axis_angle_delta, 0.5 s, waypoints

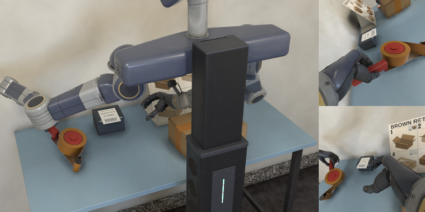R 301 86 169, 19 77 -61, 98 -17 9, 72, tips 15 3 125, 24 90 126, 6 90 126, -10 40 66, -21 39 60. L 443 453 107, -10 -5 -99, -27 96 -2, 14, tips 22 -27 125, 18 -57 122, 2 -54 116, -14 -81 122, -25 -58 95. Base. Camera -1098 551 1053, 81 -30 -51, -36 -93 -2

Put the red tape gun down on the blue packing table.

right position: 0.0 0.0 0.0; rotation: -0.95 0.30 -0.06 0.4; gripper: 7.2; thumb: 0.0 0.1 0.0; index: 0.0 0.0 0.0; middle: 0.0 0.0 0.0; ring: 0.0 -0.1 0.0; little: 0.1 0.0 -0.1
left position: 2.6 1.1 -7.4; rotation: 0.18 -0.98 0.11 0.9; gripper: 0.0; thumb: -0.7 -3.4 -1.2; index: 0.2 1.8 -0.8; middle: 0.4 1.1 -0.8; ring: 0.1 0.0 0.0; little: 0.1 0.0 0.2
base: 0.1 0.1 0.0
